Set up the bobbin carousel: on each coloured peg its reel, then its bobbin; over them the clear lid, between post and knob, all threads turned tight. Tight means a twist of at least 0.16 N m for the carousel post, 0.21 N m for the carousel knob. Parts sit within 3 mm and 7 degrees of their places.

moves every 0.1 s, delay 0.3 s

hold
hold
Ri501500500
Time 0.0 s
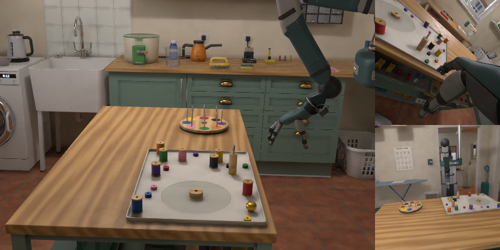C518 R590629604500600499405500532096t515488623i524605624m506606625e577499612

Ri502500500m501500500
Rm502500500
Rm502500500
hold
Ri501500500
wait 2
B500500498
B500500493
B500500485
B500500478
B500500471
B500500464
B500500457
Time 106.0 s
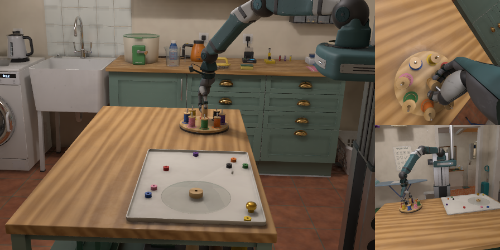C518 R520630718502581442494558581030t515525623i524569625m506573625e573514677

R504503496497549498500t501518496i499491498
R504503495498548499500t501518496m500488497
R503502494498547499500t502520495i498490498m500485496
R502502494499547499500t502524493i498488497m500483495
R501502493499546500500
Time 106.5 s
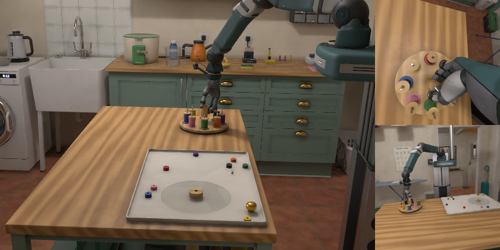C518 R521630718454580461559560554032t515524623i524569625m506573625e573507676

R500502493500546500500
R499502493501544501500
R499502495501534501500
R499502496501523501500t501522494
R500501497502512502500t501521494i498489497m499484494
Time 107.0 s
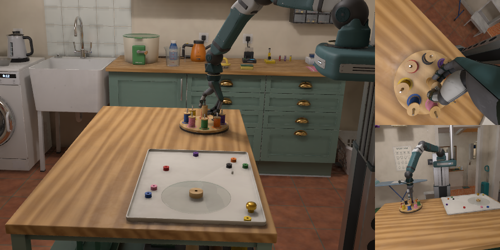C518 R521630717441580507580559489031t516525623i525569625m507573625e571504673

R500501498502504502500t500520495m499485495
Rt500519496i498490498m500486495
hold
Rt500514497i498493498m500490497
R500501498502497502500t500505499i499498499m500497499
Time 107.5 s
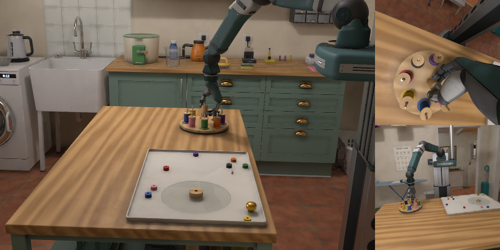C518 R521630717449581528571558460031t516525623i524569625m506572625e570505672

R500500499502494502500t500499500i500501500m500501500
R501499499502490502500t499497500i500503500m500503500
R501498500501484502500t499496500i500504500m500505500
R501499502501470501500
R501499505501457501500t500498500i500502500
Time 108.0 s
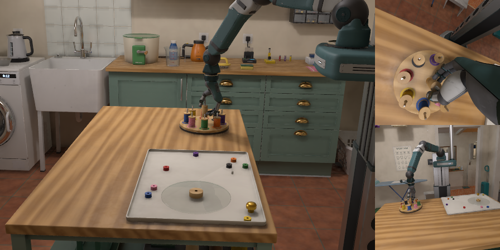C518 R521630717447581525573559465034t516523624i524570625m506572625e570504672

R500499506500451501500i500503500
R499500505500450500500t500498500
R499500504500449500500
R498500505500449500500t499498501i500502501
R496500505500448501500
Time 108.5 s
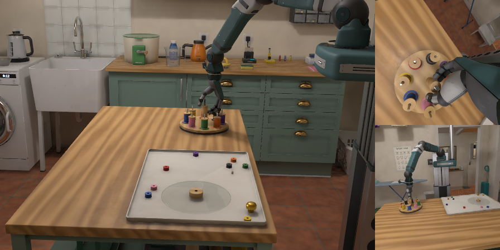C518 R521630717442580486578560518042t516519624i524575625m506577625e572504674

R496500503500447501500
R495500502500447500500
R495500501500446500500
R495500500500445500500
R494500500500445501500
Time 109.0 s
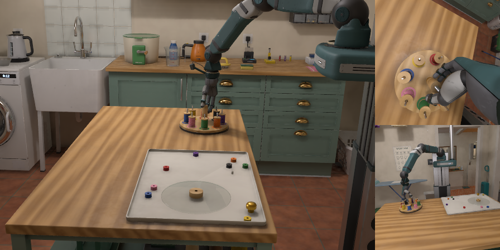C518 R521630718478580444530560574046t515517624i524578626m506577625e573510677

R494500498501445501500
R495500497500444500500
R496500496500443500500
R497500495500443500500
R498500495500443500500
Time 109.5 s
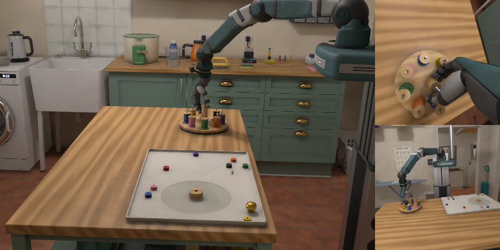C518 R520630718536580452452560564045t515517625i524578626m506577625e572520676

R499500494500443500500
R500499494500444500500
R501499495500444500500
R503500495500444500500
R504500495500445500500
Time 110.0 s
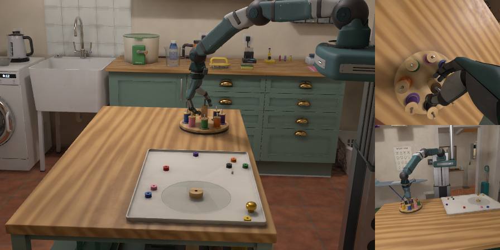C518 R520630717559580508421560490046t515517625i524578626m506577625e568523672

R504500496500445500500
R505500497500446499500
R505500498500447499500
R505500499500447500500
R505500501500448500500
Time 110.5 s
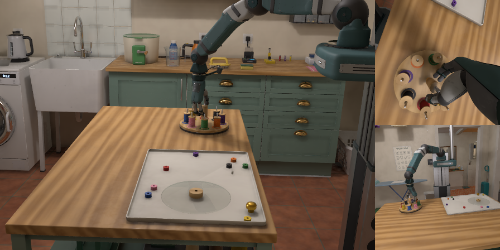C518 R520630717524580555467560427046t515517625i524578626m506577625e566513669

R505501501500451500500
R504501501500463500500
R503502501500476500500
R501501501500488500500
hold
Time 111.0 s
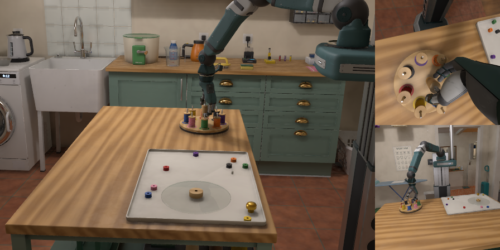C518 R520630716470580553539561431046t515517625i524578626m506577625e567506669

hold
Ri499493500m500495500
hold
R500500500500501500500i500493500m500495500
R500500500500502500500t500502500i500498500m500501500
R499500500500504500500t501515497i499493498m500496498
